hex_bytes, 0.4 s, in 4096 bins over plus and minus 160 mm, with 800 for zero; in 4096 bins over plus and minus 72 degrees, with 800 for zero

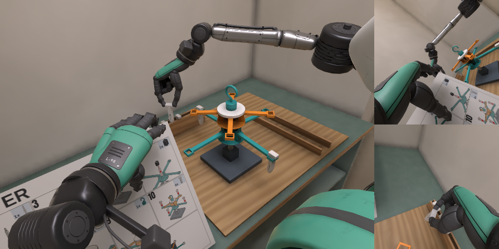R -90 361 638, -5 98 -19, -97 0 23, 10, tips 15 29 124, 16 62 126, 7 45 62, -10 42 56, -22 42 51. L -100 299 334, 1 74 67, -38 62 -69, 96, tips 15 12 123, 21 -106 124, 4 -106 125, -13 -107 122, -28 -104 102. Base. Camera 565, -5 57 82, 100 9 0

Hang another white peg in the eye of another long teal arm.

C785ED8128A38054FAFFF8008008008008008008008008007F48097F7800800800800800800800800800000800800800800800800800800800800800800800800800800800800
